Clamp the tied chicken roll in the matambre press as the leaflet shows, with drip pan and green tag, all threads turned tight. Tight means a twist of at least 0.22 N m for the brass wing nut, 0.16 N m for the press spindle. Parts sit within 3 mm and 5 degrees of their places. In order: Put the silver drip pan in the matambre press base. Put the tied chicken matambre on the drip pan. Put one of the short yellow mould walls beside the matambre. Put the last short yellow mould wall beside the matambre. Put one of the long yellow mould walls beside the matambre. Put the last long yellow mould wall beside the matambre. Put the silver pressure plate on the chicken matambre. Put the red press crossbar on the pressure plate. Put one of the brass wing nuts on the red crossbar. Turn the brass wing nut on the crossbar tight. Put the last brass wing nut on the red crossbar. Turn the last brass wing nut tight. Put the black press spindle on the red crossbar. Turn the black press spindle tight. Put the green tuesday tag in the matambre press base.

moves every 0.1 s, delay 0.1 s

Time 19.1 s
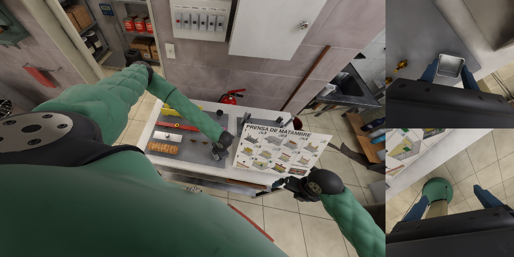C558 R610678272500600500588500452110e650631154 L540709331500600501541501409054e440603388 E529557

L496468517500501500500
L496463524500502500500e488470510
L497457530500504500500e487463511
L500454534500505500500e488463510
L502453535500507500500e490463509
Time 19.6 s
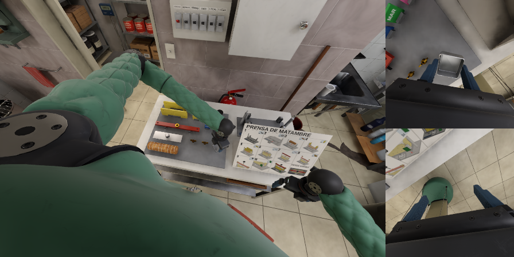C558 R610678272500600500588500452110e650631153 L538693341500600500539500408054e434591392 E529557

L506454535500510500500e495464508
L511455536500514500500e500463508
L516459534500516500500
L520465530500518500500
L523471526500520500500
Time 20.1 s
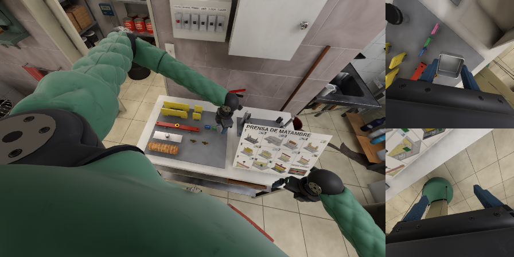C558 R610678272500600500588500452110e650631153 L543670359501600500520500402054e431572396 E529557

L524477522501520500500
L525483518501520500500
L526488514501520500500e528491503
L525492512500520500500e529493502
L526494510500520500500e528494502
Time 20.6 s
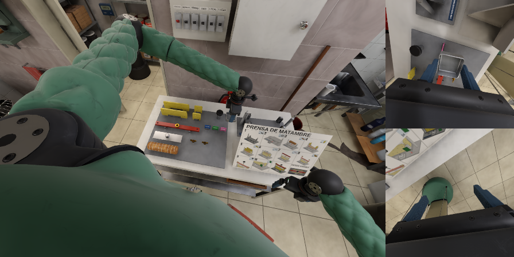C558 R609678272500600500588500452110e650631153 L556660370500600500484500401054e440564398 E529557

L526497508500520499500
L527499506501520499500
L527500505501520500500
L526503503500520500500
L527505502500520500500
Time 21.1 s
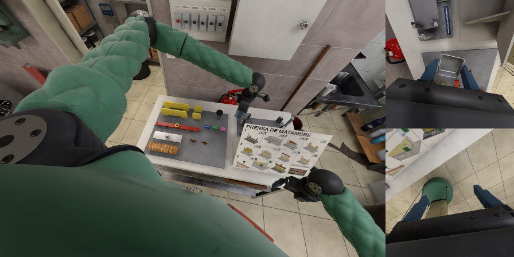C558 R609678272500600500588500452110e650631153 L571659374500600501450501414054e454562398 E529557

L527506502501519499500e532504497
L527508501501519499500
L528509499500520500500
R499498500 L528510498500520500500
L527512497500520500500
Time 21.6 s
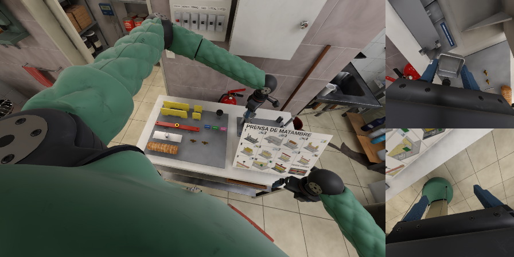C558 R609677272500600500588500452110e650631153 L586663375500600500422500437054e469564397 E529557

L527514496500520499500
L528515495501520499500e535512490
L528516494501519499500e538513488
L528518493501520500500e536514487
L528521492500520500500e537519485
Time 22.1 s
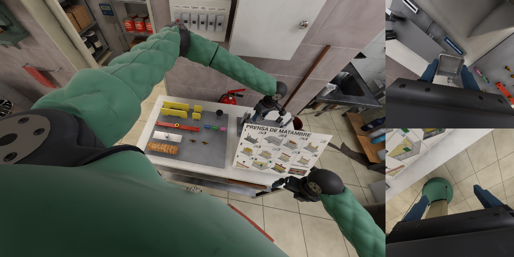C558 R609678272500600500588500452110e650631153 L601672373500600500405500469054e485569392 E529557

L528523490500520500500e536519484
L527526488500519499500
L525530485501518499500
L521531484501516499500
L514529483500512500500
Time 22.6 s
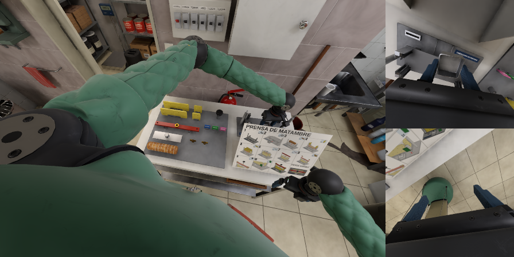C558 R609677272500600500588500452110e649631154 L616685367500600500400500503054e501578385 E529557

L507526486500507500500e520520484
L502521491
L499513497
hold
L498500500
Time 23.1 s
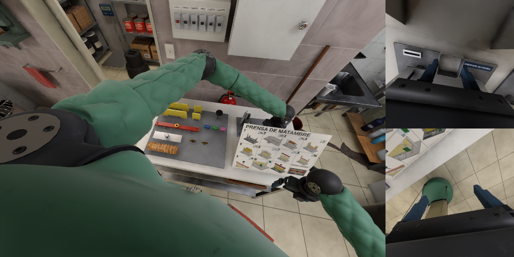C558 R608678272500600500588500452110e649632154 L620699362500600500401500515054e507587380 E529557

L499498500
hold
L499503500
L499511501
L498517501
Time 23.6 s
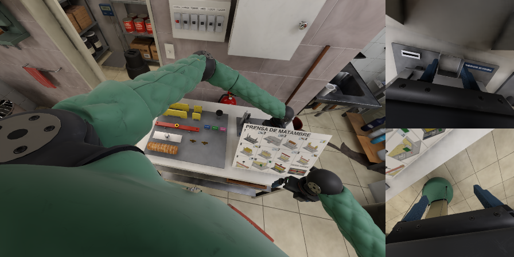C558 R609678272500600500588500452110e649631154 L620701362500600500401500515054e508587379 E529557

L498517501
L499514502
L500510504
L500506508e508507493
L500502512e506504495
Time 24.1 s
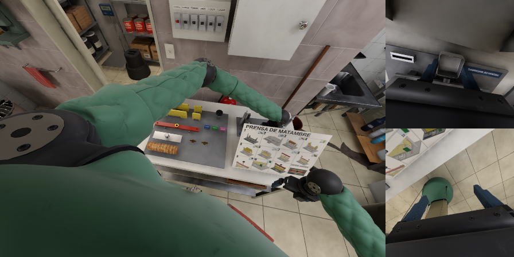C558 R609678272500600500588500452110e649632154 L620709364500600500401500515054e509593377 E529557

L501499514e506505495
L501499513e506506494
L500499509e507506494
L499499504e506505495
hold
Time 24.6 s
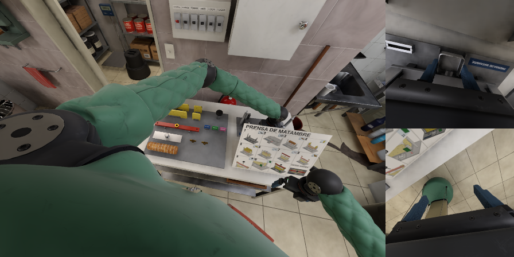C558 R609678272500600500588500452110e649631154 L621710370500600500401500515054e509593376 E529557

hold
hold
L499499500500500500512
hold
hold
hold
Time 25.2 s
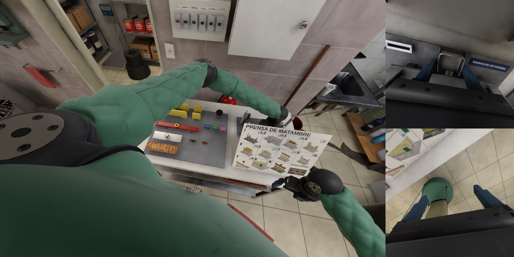C558 R609678272500600500588500452110e649631154 L621710370500600500401500515066e509594376 E529557

L499492499
L498483499
L498474501
L498469503
L493465506500498500500e495482508
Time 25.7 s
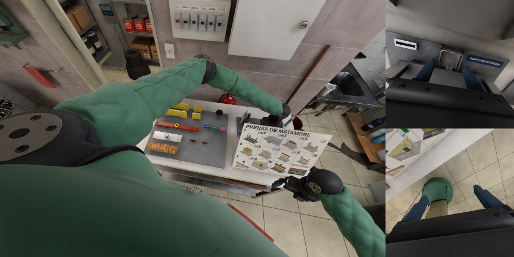C558 R609678272500600500588500452110e649631154 L621702370500600500401500515066e508590378 E529557

L485461509500496500500e487476513
L474460511500493500500
L461464511499490500500
L451470508499488500500
L446478506500486500500e455484518
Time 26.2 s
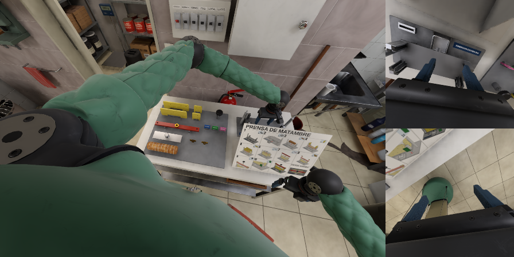C558 R608678272500600500588500452110e649631154 L609684375500600500400500503066e496578387 E529557

L443484504500485500500e455488515
L442489503499485500500e452491513
L442494501499485501500e453495510
L441496500500485501500e453496508
L442498499500485501500e454499505
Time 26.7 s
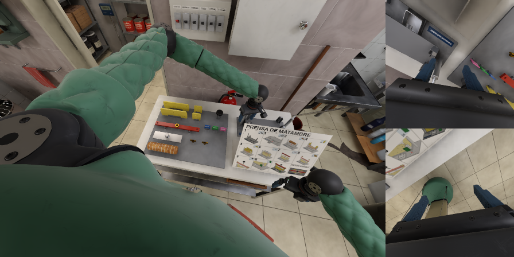C558 R609678272500600500588500452110e650631153 L581678377501600500403501477066e469570396 E529557

L440500499499484500500e450501503
L442502497499485500500e451501501
L441503496500485500500e451501499
L442504495500485501500
L442504495499485501500
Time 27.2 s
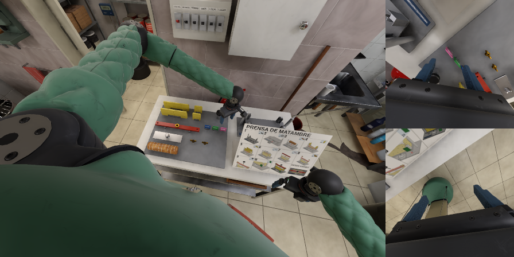C558 R609678272500600500588500452110e650631153 L551679376501600500413501451066e442569397 E529557

L442505494499485500500
L443506494500486500500e449503490
L442507492500486500500e452502488
L443508492500485500500e453502486
L442508491500485501500e451501484
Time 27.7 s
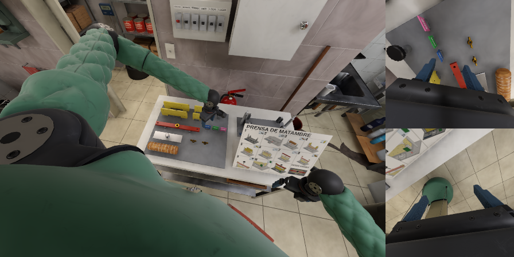C558 R610678272500600500588500452110e651631153 L522683373501600500429501430066e414569393 E529557

L444508490500486501500
L443509488500486500500
L443510487500486500500
L444509486500486500500
L446510484500486500500e456498474
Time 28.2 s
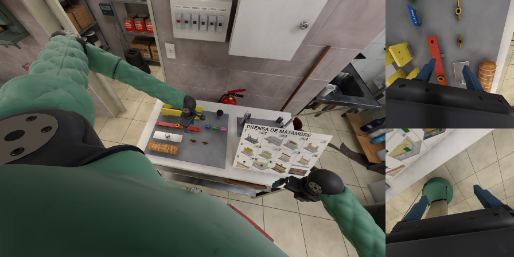C558 R610678272500600500588500452110e651631153 L493688368500600500449500414066e386570382 E529557

L445510481500486500500e458497472
L447510478499487500500
L450510475499488500500
L453509472500489501500
L461508470500491501500
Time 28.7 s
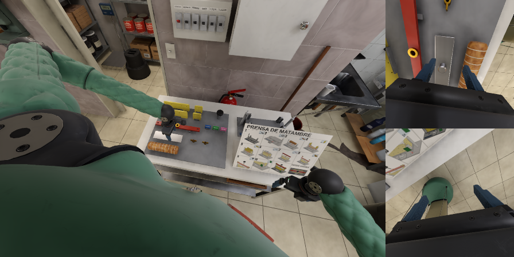C558 R610677273500600500588500452110e651631154 L466693357501600500471500404066e363569366 E529557

L470505470500493500500
L480503473500495500500
L488501477
L494500484e500500499
L499499492
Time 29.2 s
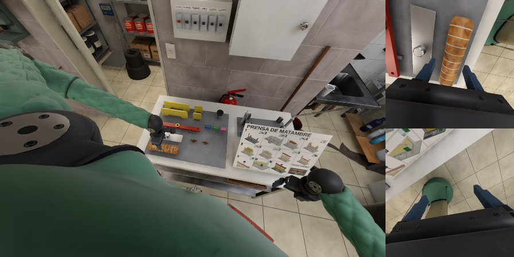C558 R611678273500600500588500452110e652631154 L454696345500600500480500402066e352569356 E529557

hold
hold
hold
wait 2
L501498498
hold
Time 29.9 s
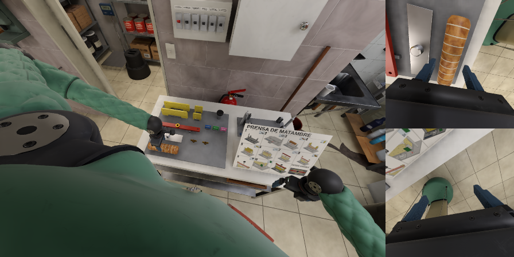C558 R611678273500600500588500452110e652631154 L454696343500600500480500402066e352569356 E529557

hold
hold
L501508498501499500508
L502517498
L501523498
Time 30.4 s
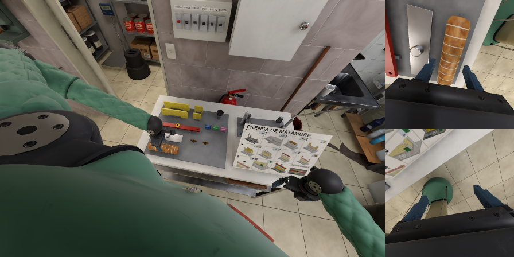C558 R611678273500600500588500452110e652631154 L454697343500600500480500402066e352569356 E529557

L500524499
L500520499
L500515499
L500508499
hold
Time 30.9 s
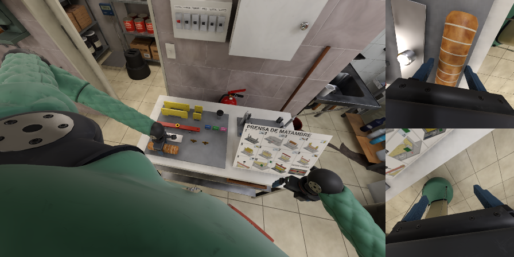C558 R610678273500600500588500452110e651631154 L454709343500600500481500402074e357575360 E529557

hold
hold
L500498499500500500460
L500499499500500500460
L500499499500500500460
L500499499500500500460
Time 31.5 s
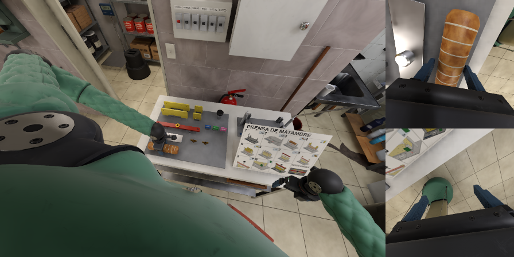C558 R610678273500600500588500452110e651631154 L454709343500600500481500402059e358576360 E529557

L500498499500500500490
L500498499500500500490
L501493501500500500490
L502485503500500500490e499492501
L507476508e499490501
L516470513e503489506
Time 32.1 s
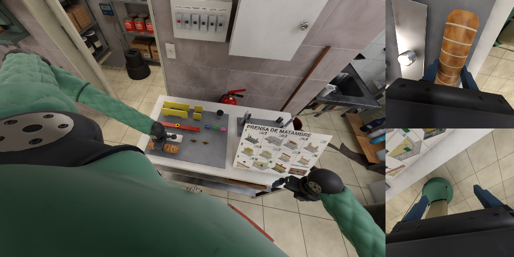C558 R610678273500600500588500452110e652631154 L454707344500600500481500402050e357574360 E529557

L527468517
L537468518
L543470518
L547471517
L549473516
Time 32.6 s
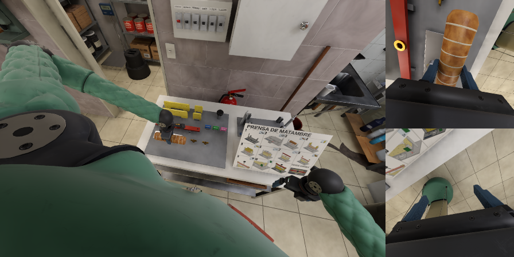C558 R611677273500600500588500452110e652631154 L469692353500600500481500402050e363571366 E529557

L551473515501499500500e543499531
L553475514e548498532
L552477512
L552478512
L553478512
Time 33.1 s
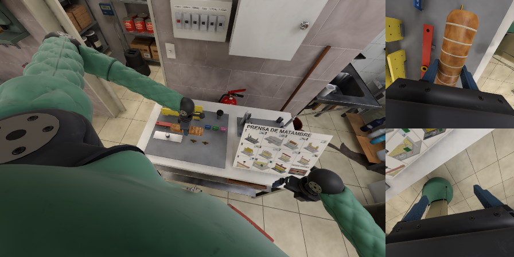C558 R610677273500600500588500452110e651631154 L495680360500600500482500402050e384571380 E529557

L554479512500500499500
L554481511e552498521
L554481511e554498519
L554482511500499500500e553498517
L554484510e553497515
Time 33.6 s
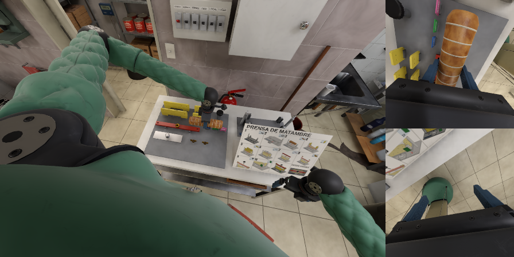C558 R610678272500600500588500452110e651631153 L523671367500600500482500402050e408570391 E529557

L553484510
L554484511501500499500
L555486511
L555488510
L554489510500499500500e555500503
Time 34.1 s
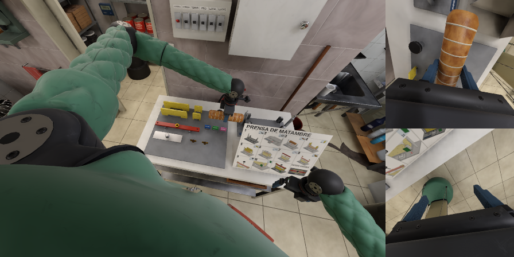C558 R610677272500600500588500452110e650631153 L552664372500600500483500401050e434569397 E529557

L555490510e556500501
L555491510e555501499
L553494509e554505496
L554495510e555507493
L554497509501499499500e555506491
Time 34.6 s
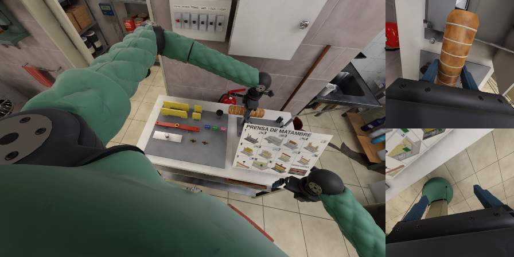C558 R609677272500600500588500452110e650631153 L581661377499600500484500401050e461569397 E529557

L555501509e557509488
L554506509e557512485
L554512509e558516481
L548519508e555519479
L541527507e550523477
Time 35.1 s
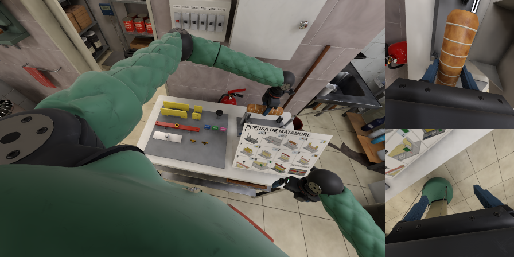C558 R609678272500600500588500452110e649631153 L609664382500600500485500401050e488574391 E529557

L529531506e540526478
L517532503e529526481
L506528502e520522485
L499523501e514517489
L498514500
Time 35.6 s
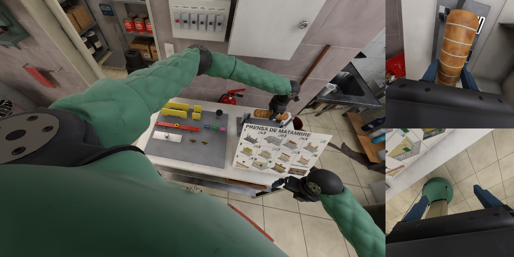C558 R608678272500600500588500452110e649631153 L624681385500600500485500401050e503584382 E529557

L498505499
hold
L498497500500499500500
hold
hold
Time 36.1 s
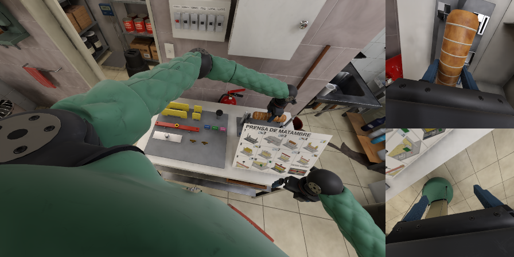C558 R608678272500600500588500452110e649631153 L624685385500600501485501401050e504586381 E529557

L497505500
L496514501499499500500
L496520501
L498520501
L498519499
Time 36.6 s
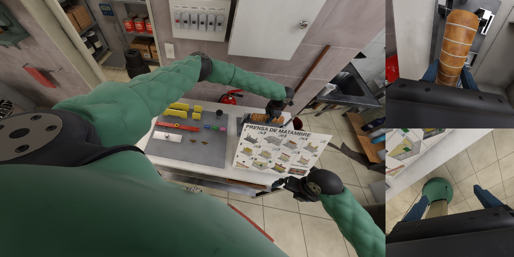C558 R609678272500600500588500452110e649631153 L623691385500600499486499401050e504590380 E529557

L498517499
L498513499e512511490
L499508499e512507491
L499502499
hold
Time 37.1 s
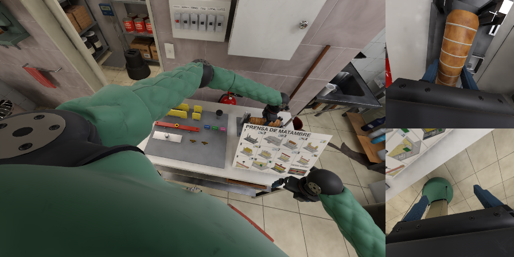C558 R608678272500600500588500452110e649631153 L623700385500600499486499401050e506595377 E529557

L498498500
hold
L499500500500500500520
hold
hold
